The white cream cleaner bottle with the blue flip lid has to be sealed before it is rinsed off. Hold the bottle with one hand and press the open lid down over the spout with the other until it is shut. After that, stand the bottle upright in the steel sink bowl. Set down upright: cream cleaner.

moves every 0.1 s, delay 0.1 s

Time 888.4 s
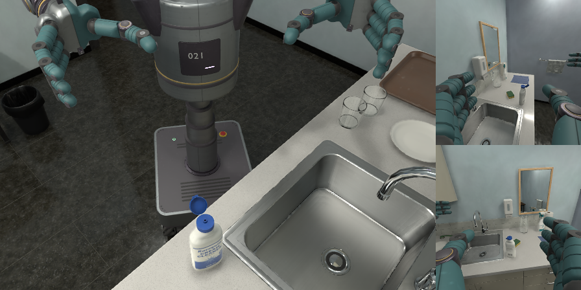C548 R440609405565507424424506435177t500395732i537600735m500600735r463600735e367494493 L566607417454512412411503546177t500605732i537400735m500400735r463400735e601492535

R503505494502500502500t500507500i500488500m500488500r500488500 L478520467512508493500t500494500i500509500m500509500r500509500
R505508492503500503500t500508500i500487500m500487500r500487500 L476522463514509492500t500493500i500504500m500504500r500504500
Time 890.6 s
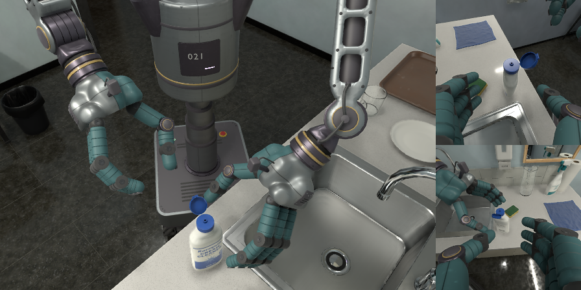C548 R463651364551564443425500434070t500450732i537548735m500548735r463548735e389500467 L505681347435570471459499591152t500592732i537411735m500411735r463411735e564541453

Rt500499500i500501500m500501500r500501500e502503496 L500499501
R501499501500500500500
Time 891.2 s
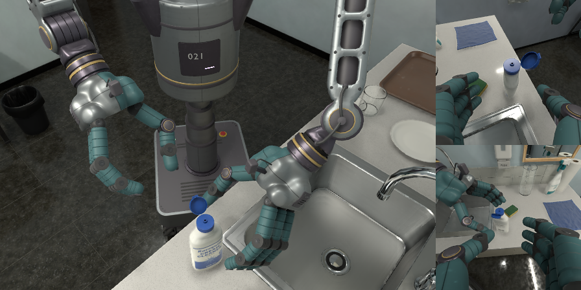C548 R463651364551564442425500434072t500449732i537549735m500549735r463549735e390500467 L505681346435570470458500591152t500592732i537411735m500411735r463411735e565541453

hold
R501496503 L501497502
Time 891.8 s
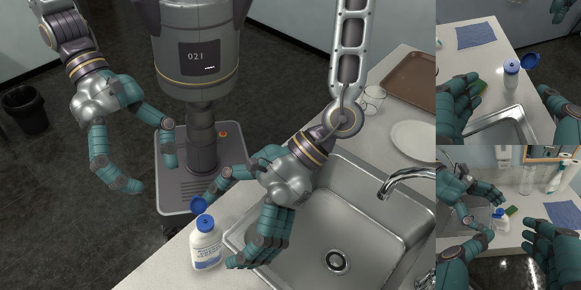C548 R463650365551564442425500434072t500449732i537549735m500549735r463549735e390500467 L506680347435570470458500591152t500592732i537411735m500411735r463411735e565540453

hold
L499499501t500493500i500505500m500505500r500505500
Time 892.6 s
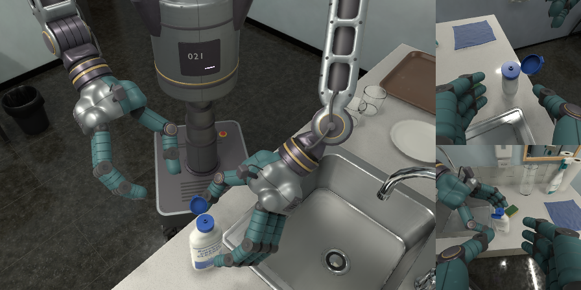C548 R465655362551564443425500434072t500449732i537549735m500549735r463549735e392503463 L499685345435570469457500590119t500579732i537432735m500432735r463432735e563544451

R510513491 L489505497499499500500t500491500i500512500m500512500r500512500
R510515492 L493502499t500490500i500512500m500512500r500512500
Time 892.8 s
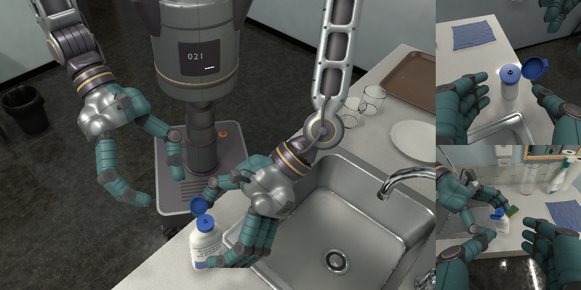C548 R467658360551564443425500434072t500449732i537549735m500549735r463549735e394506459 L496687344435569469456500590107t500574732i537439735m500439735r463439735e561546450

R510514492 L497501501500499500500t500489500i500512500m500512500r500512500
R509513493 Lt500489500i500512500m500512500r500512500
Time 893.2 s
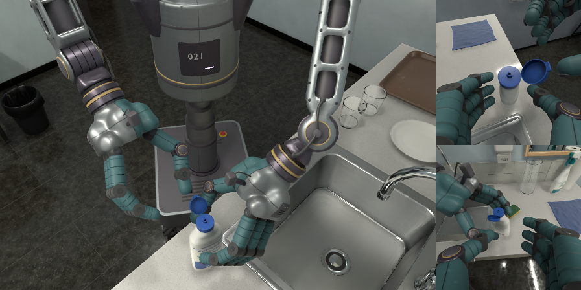C548 R470664356551564443425500434072t500449732i537549735m500549735r463549735e397510454 L495687344436570468456500590083t500563732i537452735m500452735r463452735e561546449

R504503499 Lt500488500i500512500m500512500r500513500
R503501500 Lt500488500i500511500m500511500r500511500
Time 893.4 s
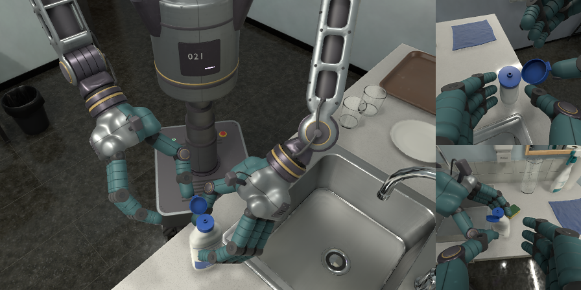C548 R472666355551564443425500434072t500449732i537549735m500549735r463549735e399512452 L496687343436570468456500590065t500554732i537462735m500462735r463462735e561546450

Lt500487500i500506500m500506500r500506500
R500499501 L500498501t500487500i500504500m500504500r500503500
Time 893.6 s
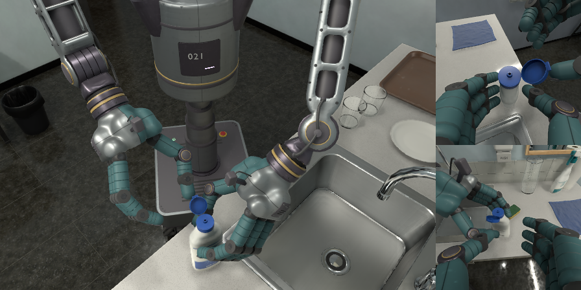C548 R472666355551564442425500434072t500449732i537549735m500549735r463549735e399512452 L496687344436570468456500590055t500549732i537467735m500466735r463467735e561546449

Lt500487500
Lt500498499i500503499m500503499r500503499
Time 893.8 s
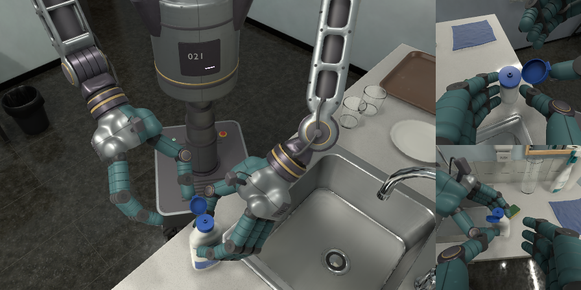C548 R472666355551564442425500434072t500449732i537549735m500549735r463549735e399512452 L496687343436569468456500590046t500541732i537468735m500468735r463468735e561546449

Lt500496497i500505498m500506498r500506498
R501498501 Lt500493496i500506498m500508497r500507498
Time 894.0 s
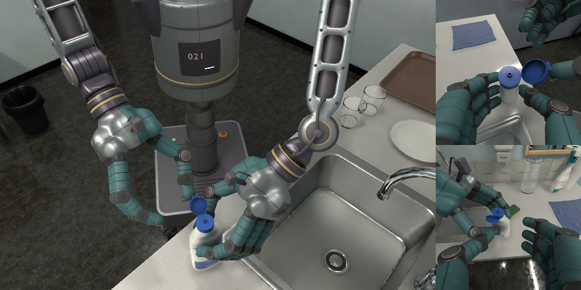C548 R472666355551564442425500434072t500449732i537549735m500549735r463549735e399512452 L495687343436570468456500590043t500539732i537471734m500469735r463471734e561546449

Lt500489496i500506498m500508498r500507498
Lt500485495i500507498m500509497r500507498
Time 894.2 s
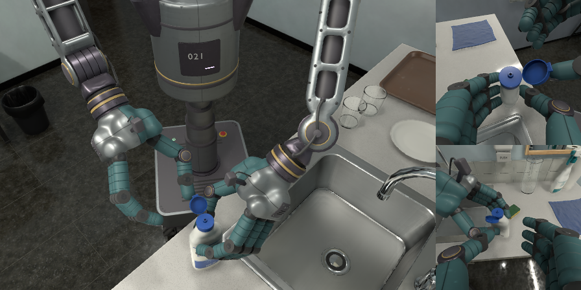C548 R472666355551564442425500434072t500449732i537549735m500549735r463549735e400512452 L495688343436570468456500590041t500539731i537472733m500470734r463472734e561546449

Lt500484495i500507498m500510497r500508498
Lt500483495i500509498m500511497r500509498
hold
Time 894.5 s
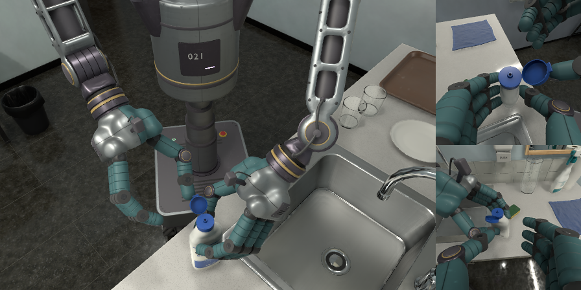C548 R472666355551564442425500434072t500449732i537549735m500549735r463549735e400512452 L495688343436570468456500590040t500538730i537473733m500470734r463473734e561546449

R500499501 Lt500482495m500511497
hold
hold
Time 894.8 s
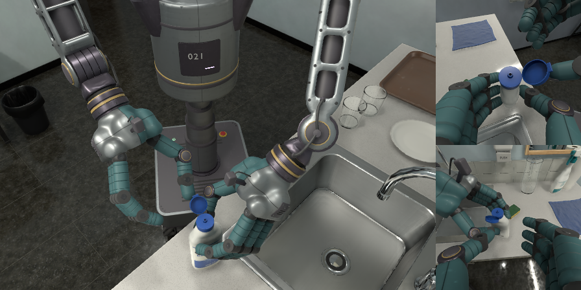C548 R472667355551564442425500434072t500449732i537549735m500549735r463549735e399513452 L495687343436570468456500590040t500538731i537473734m500470734r463473734e561546449

Lt500483495
R501498501
R502497500
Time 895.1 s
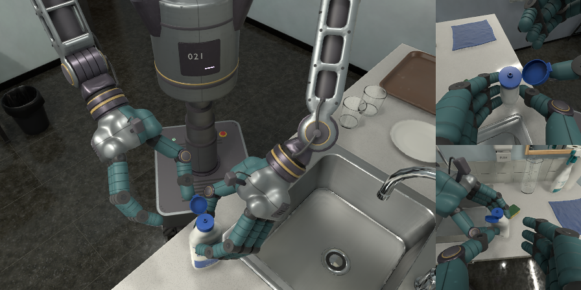C548 R472667355551564442425500434072t500449732i537549735m500549735r463549735e400513452 L495687343436570468456500590040t500538731i537473734m500470734r463473734e561546449

R503496497
R505496494
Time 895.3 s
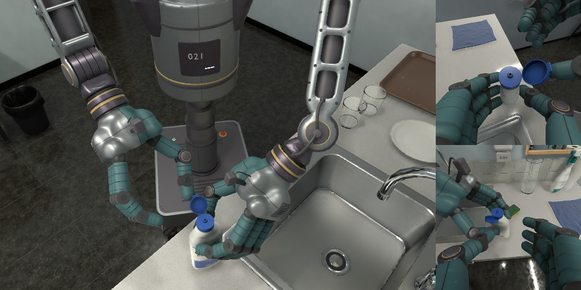C548 R472666355551564442425500434072t500449732i537549735m500549735r463549735e400513452 L495687343436570468456500590040t500538731i537473734m500470734r463473734e561546449

R506493491
R507488489
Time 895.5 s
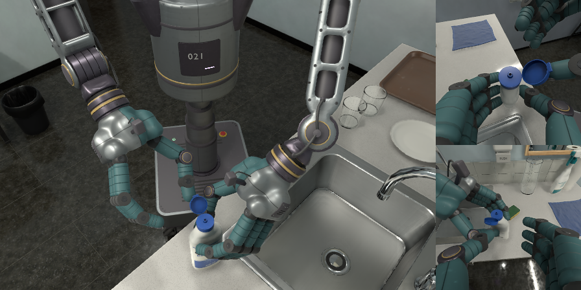C548 R473666353551564442425500434072t500449732i537549735m500549735r463549735e400513451 L495687343436570468456500590040t500538731i537473734m500470734r463473734e561546449

R508483488e496502500
R509482489e495502500
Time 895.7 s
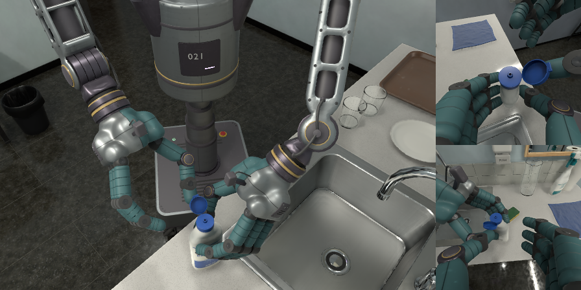C548 R475663349551564443425500434072t500449732i537549735m500549735r463549735e399512452 L495687343436570468456500590040t500538731i537473734m500470734r463473734e561546449

R509484487e499503498
R511487486e502506495
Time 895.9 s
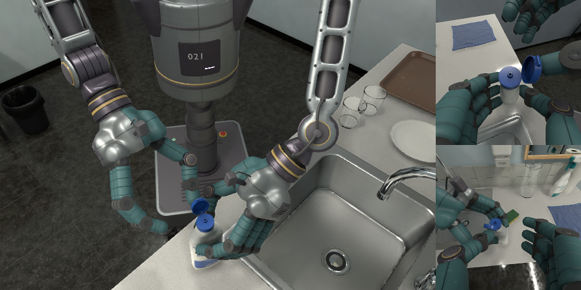C548 R476660347551564443425500434072t500449732i537549735m500549735r463549735e399512452 L495687343436570468456500590040t500538731i537473734m500470734r463473734e561546449

R513492484e504510492
R513497484e505513489
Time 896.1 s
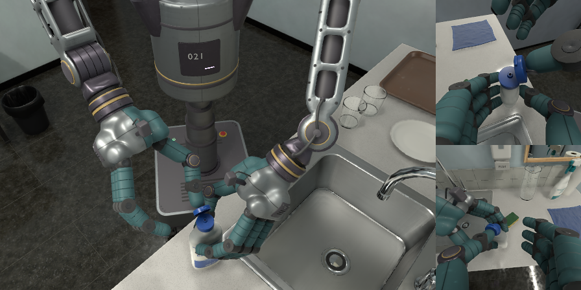C548 R478658344551564443425500434072t500449732i537549735m500549735r463549735e399512452 L495687344436570468456500590040t500538731i537473734m500470734r463473734e561546449

R512501485e506515487
R508503487e506514488
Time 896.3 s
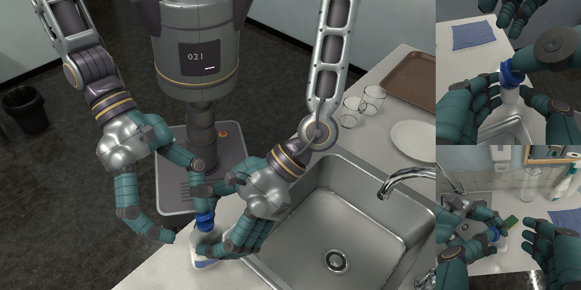C548 R482658339551565443425500434072t500449732i537549735m500549735r463549735e400516449 L495687343436570468456500590040t500538731i537473734m500470734r463473734e561546450

R505506493e505514489
R501508498e506511491 Li500509497r500510497
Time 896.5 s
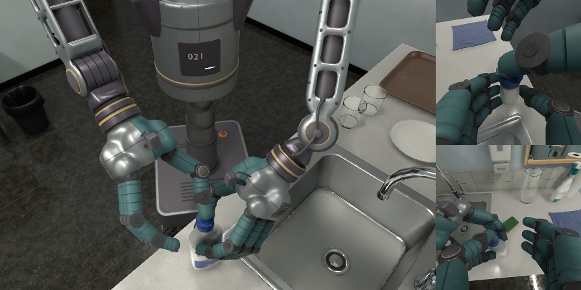C548 R483659337551565443425500434072t500449732i537549735m500549735r463549735e401517448 L495687343436570468456500590040t500538731i537473734m500470734r463473734e561546449

R499509502e507510492
R499510503e507509492
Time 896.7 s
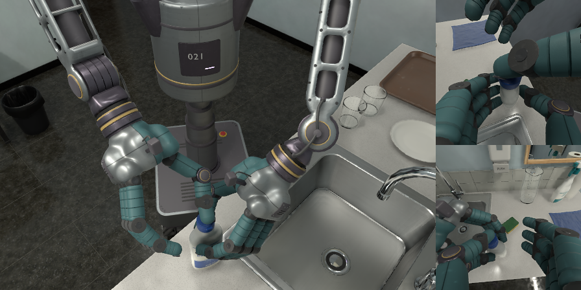C548 R484660336551564443425501434071t500449732i537549735m500549735r463549735e401519447 L495687343436570468456500590040t500538731i537473734m500470734r463473734e561546449

R498513503e508509492
R497514502t500498501e511508492
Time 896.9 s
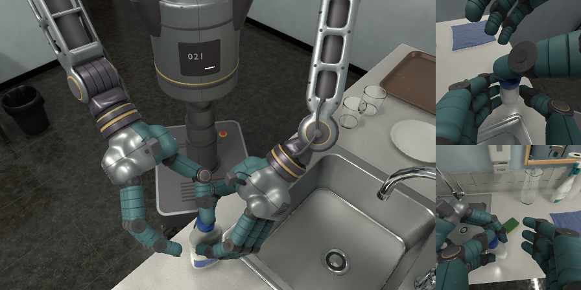C548 R484661336552563443425501434071t500450731i537549735m500549735r463549735e400519447 L495687344435569468456500590040t500538731i537473734m500470734r463473734e561546449

R497515502500500503500e514506493
R497515502e517504493
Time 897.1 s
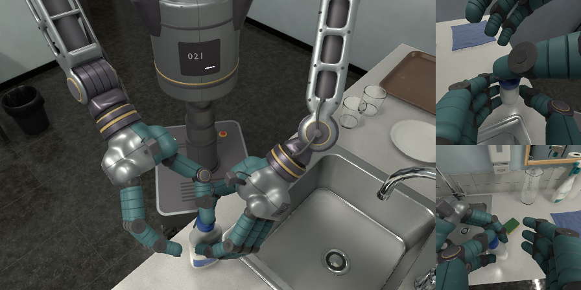C548 R484661336553562443425503434070t500450731i537549735m500549735r463549735e399520446 L495687344435569468456499590040t500538731i537473734m500470734r463473734e561547449

Rt500497502e518503493
hold
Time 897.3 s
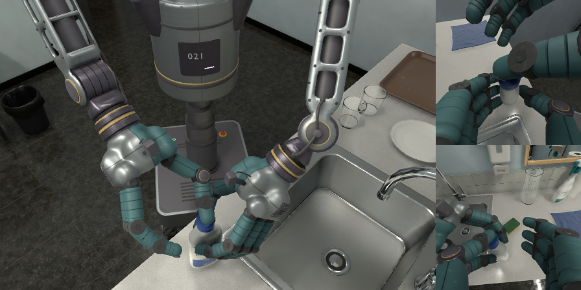C548 R484661336554562443425504434071t500450731i537549735m500549735r463549735e398521446 L495687344435569469456499590040t500538731i537473734m500470734r463473734e560547449

Rt500497502
hold
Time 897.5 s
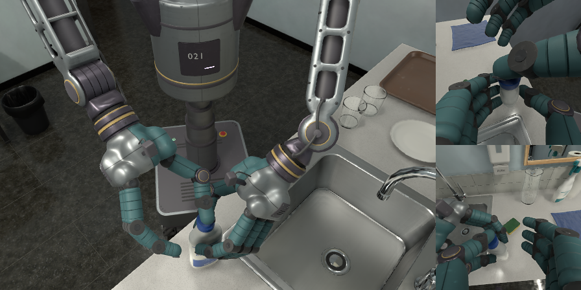C548 R483661336554562443425504434071t500449732i537549735m500549735r463549735e397522446 L495687344435569469456499590040t500538731i537473734m500470734r463473734e560547449

hold
hold
hold
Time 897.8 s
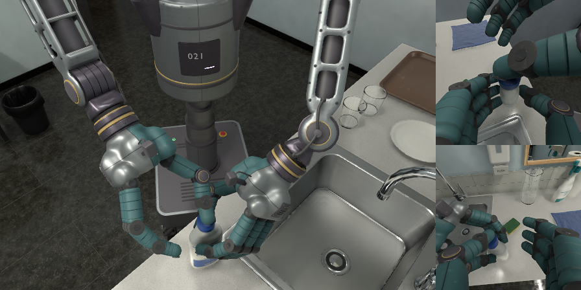C548 R483661336554562443425505434072t500449732i537549735m500549735r463549735e397522446 L495687344435569468456499590040t500538731i537473734m500470734r463473734e561547449

hold
L501498500
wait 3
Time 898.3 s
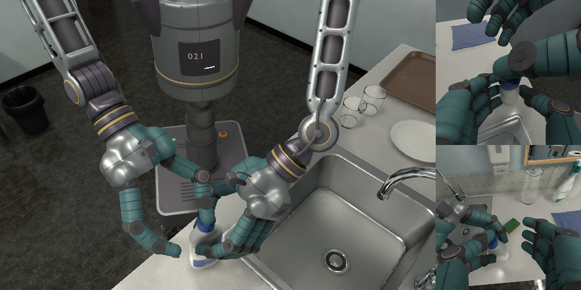C548 R484661336554562443425505434072t500449732i537549735m500549735r463549735e397522446 L495687344435569469456499590040t500538731i537473734m500470734r463473734e560547449

R498513504
R499509504t500498501
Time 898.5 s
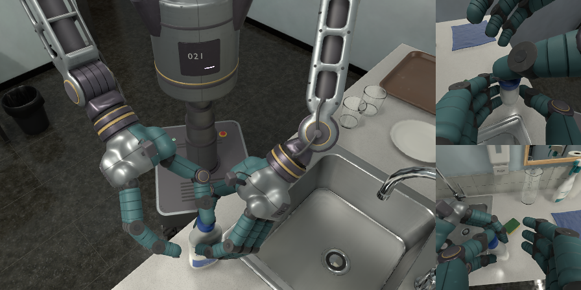C548 R484661336554562443425505434072t500448732i537549735m500549735r463549735e397522446 L495687343435569468456499590040t500538731i537473734m500470734r463473734e560547449

R499501503
R499492503
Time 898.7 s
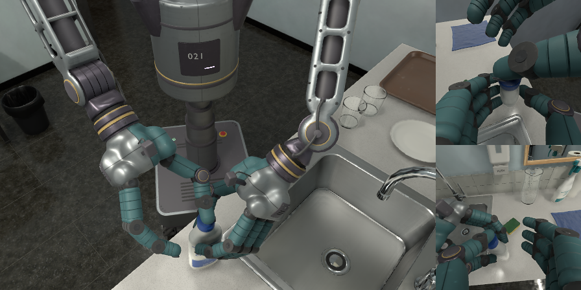C548 R483661336554562443425504434072t500448732i537549735m500549735r463549735e398520447 L495687343435569468456499590040t500538731i537474733m500471734r463474734e561547449

R494481509 L501496501
R487471518t500500499 L500493502
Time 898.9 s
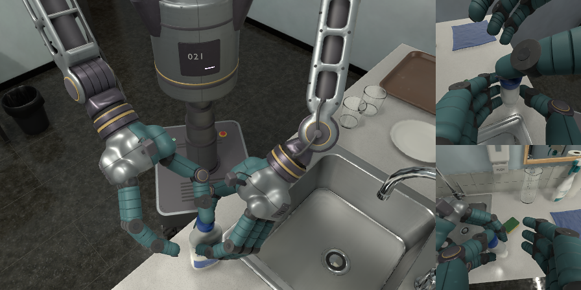C548 R483660336552563443425503434073t500447733i537549735m500549735r463549735e399519447 L496687343435569468455500590040t500539731i537474733m500471734r463474734e561546449

R476472530t500502499e483476524 L499485503
R469478537e475479526 L499476502
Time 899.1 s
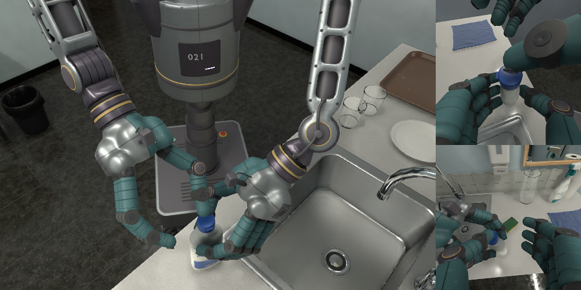C548 R480655339551564442425501434074t500447733i537549735m500549735r463549735e398513452 L496687343436570468456500590040t500539731i537474733m500471734r463474734e560545450

R468482537e473484525 L500468501
R472484534e473488523 L501465502
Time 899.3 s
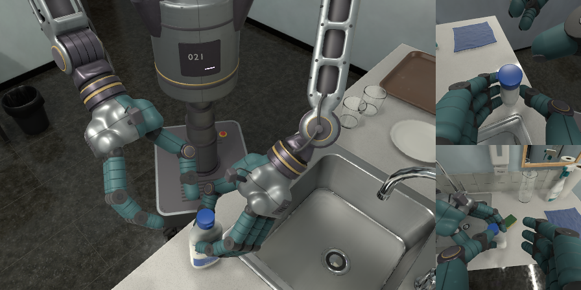C548 R473650347550564442424500434073t500448732i537549735m500549735r463549735e395506459 L495683343436569468455500590040t500539731i537474733m500471734r463474734e560542451

R479489527e477493517 L501469502
R486492519e483498511 L501476501
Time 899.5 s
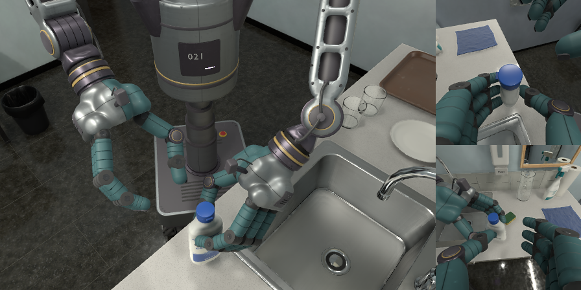C548 R467646354550564442425499434072t500448732i537549735m500549735r463549735e390502465 L496676344436570468455500589040t500539731i537474733m500471734r463474734e560537453

R494496511 L500486500
R498499506 L500492500
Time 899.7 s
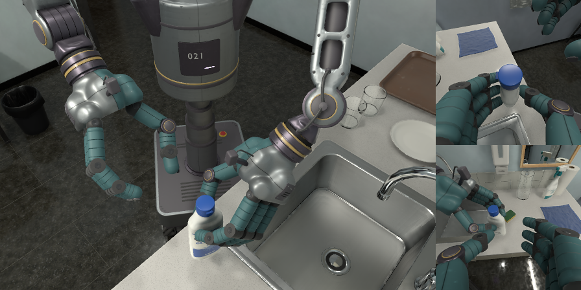C548 R463644358550564442425499434072t500448732i537549735m500549735r463549735e387500468 L496671344436570468455500589040t500539731i537474733m500471734r463474734e559534454

R500498503
L502496502
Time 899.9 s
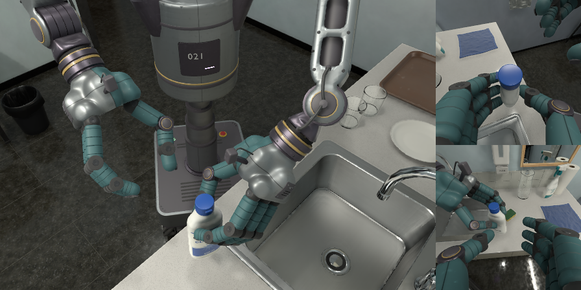C548 R463645359551564442425500434072t500448732i537549735m500549735r463549735e386500470 L495670343436570468456500590040t500539731i537474733m500471734r463474734e558533454

hold
hold
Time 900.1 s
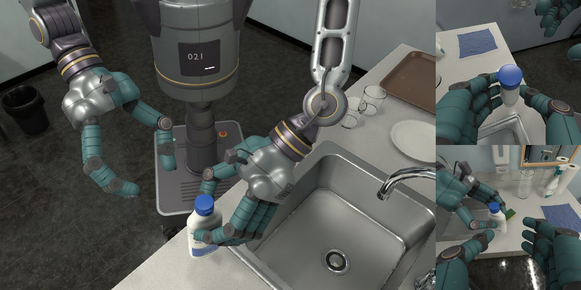C548 R463644359551564442425500434072t500448732i537549735m500549735r463549735e386500470 L495670343436570468456500590040t500539731i537474733m500471734r463474734e558533454

hold
hold
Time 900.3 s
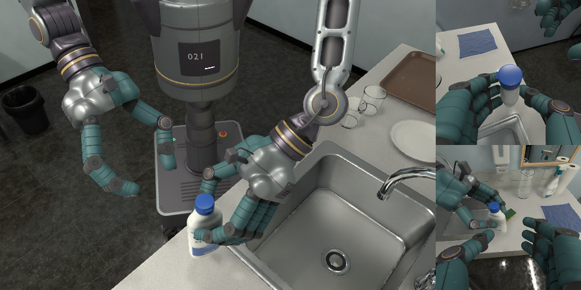C548 R463644359551564443425500434072t500448732i537549735m500549735r463549735e386500470 L495670343436570468456500590040t500539731i537474733m500471734r463474734e559533454

hold
R502499502 Lt500484496i500510497
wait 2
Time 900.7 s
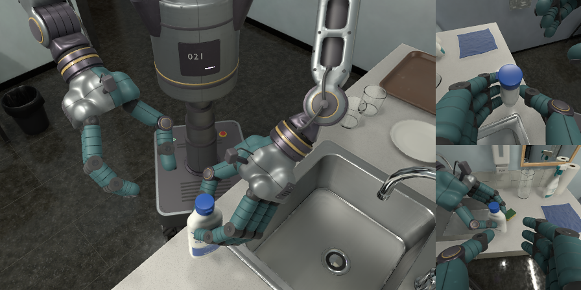C548 R463645359551564443425500434072t500448732i537549735m500549735r463549735e386500470 L495670343436570468456500590040t500539731i537474733m500471734r463474734e559533454

hold
L502497502
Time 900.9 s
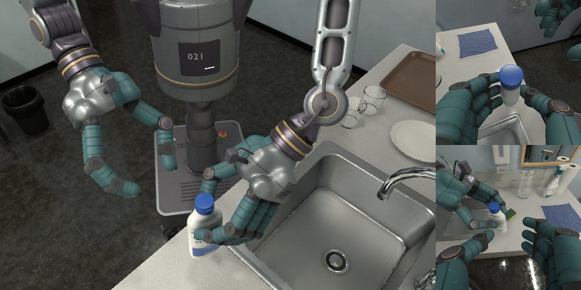C548 R463645359551564443425500434072t500448732i537549735m500549735r463549735e386500470 L496670343436570468456500590040t500539731i537474733m500471734r463474734e559533454

L504497502500498501500
L510497504500495501500
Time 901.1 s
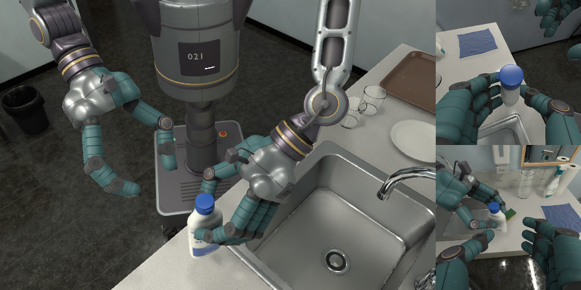C548 R463645359551564443425500434072t500448732i537549735m500549735r463549735e386500470 L496670343436570468455500589040t500539731i537474733m500471734r463474734e559533454

L517497505499492500500e514497506
L526496507499488500500e521493511
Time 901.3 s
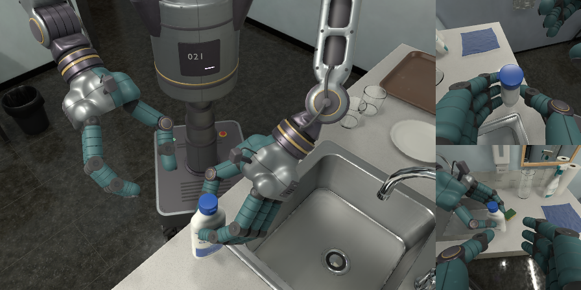C548 R463645359551564443425500434072t500448732i537549735m500549735r463549735e386500470 L498670344437569465451500587040t500539732i537474733m500471734r463474734e560532455

L533496508500485500500e525492514
L537497509500483501500
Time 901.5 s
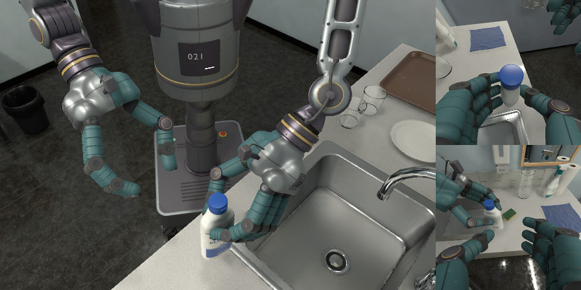C548 R463645359551564443425500434072t500448732i537549735m500549735r463549735e386500470 L504670344442569458442501582040t500539732i537474733m500471734r463474734e565530458

R501498501 L537499508500482501500
L534499507500484501500
